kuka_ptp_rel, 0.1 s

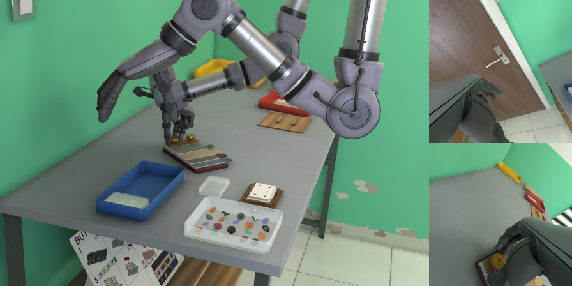R joints 9 -5 60 -38 -88 123, 388 -330 49, 0 0 -100, -40 -92 0, 39, tips 15 20 124, 23 74 126, 5 74 125, -11 40 64, -27 38 58. L joints -4 7 133 5 -91 5, 415 289 318, 0 0 -100, -100 0 0, 96, tips 15 12 123, 26 -105 124, 5 -106 125, -16 -106 122, -40 -102 103. Torso joints 742. Base. Camera 308 1234 626, -3 -94 -35, -100 0 6

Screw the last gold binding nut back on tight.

R: PTP_REL {A1 -0.53, A2 -0.12, A3 2.41, A4 -0.12, A5 -1.49, A6 -1.16}
R: GRIP(38.3)
